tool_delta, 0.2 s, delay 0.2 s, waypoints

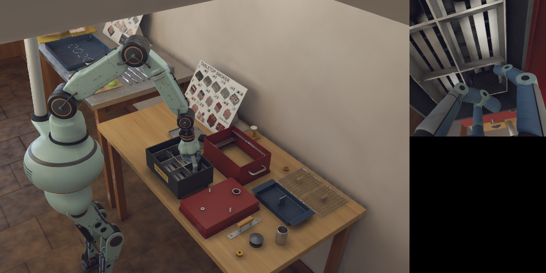R -39 1199 1457, 8 100 -3, 99 -9 -14, 57, tips 0 28 102, 35 21 147, -35 21 147. Base. Camera 1301, 1 58 82, 100 -2 0

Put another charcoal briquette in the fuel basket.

R500499507499500500484t500500501i493499499m506500499 B500500500
